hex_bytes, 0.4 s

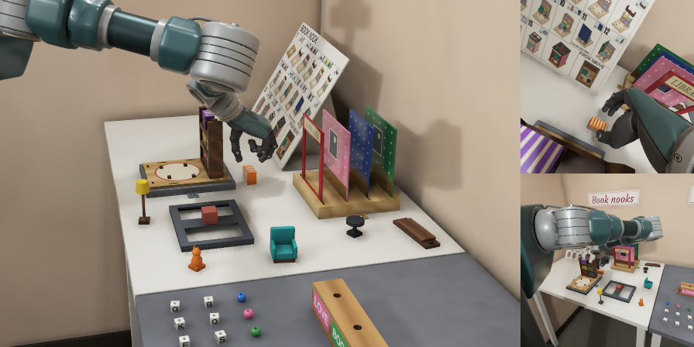R -15 598 1472, -6 98 20, 97 1 26, 35, tips 15 22 125, 24 72 125, 6 72 125, -10 40 66, -22 40 59. Base. Camera 1462, 0 40 92, 100 -1 0

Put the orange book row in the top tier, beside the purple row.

7EB7F18CE7FA7FD81BA17800800800800800800800800800800800800800800800800800800
